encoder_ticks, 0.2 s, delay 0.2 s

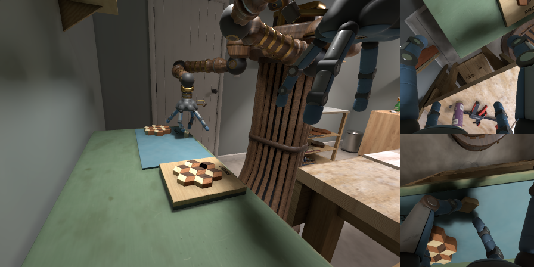R joints 72 89 -107 141 75 -80 48, 434 -282 70, 0 1 -100, 92 39 1, 39, tips 0 -29 179, 146 0 158, 0 29 179, -146 0 157. L joints -19 102 81 96 -103 -98 12, 632 527 335, 0 0 -100, 0 -100 0, 195, tips 0 110 179, 110 0 179, 0 -110 179, -110 0 179. Torso joints 298. Base. Camera 1018 635 377, -58 -76 -30, -80 59 4
2862,3056,830,3655,2905,1136,2599,39,0,-29,179,146,0,158,0,29,179,-146,0,157,1831,3209,2969,3136,877,938,2181,195,0,110,179,110,0,179,0,-110,179,-110,0,179,298,0,0,2048

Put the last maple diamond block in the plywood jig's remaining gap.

2864,3061,827,3654,2907,1141,2597,39,0,-30,179,147,0,157,0,30,179,-146,0,157,1830,3210,2968,3136,876,938,2181,195,0,110,179,110,0,179,0,-110,179,-110,0,179,297,0,0,2048
